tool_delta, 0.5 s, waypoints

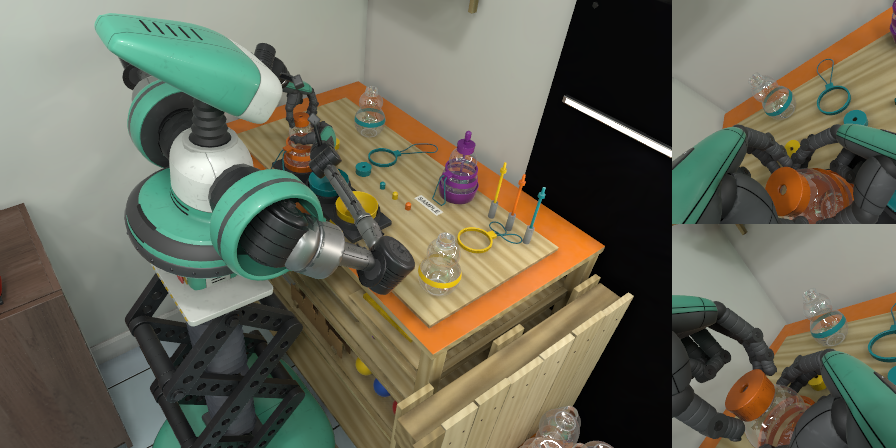R -72 838 1317, -67 34 66, 71 0 71, 58, tips 16 10 124, 24 82 125, 7 85 125, -10 43 56, -22 42 51. L -80 794 1323, 0 100 -1, -69 0 -73, 50, tips 15 -14 125, 24 -79 125, 6 -79 126, -10 -40 66, -22 -39 59. Base. Camera 1848, 1 66 75, 100 -2 0

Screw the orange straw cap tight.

R500500500500500500485t502535492i498481497m499483496r500499501l500500500 L499498499500500444500t500500500i500500500m500500500r500500500l500500500 B500500500
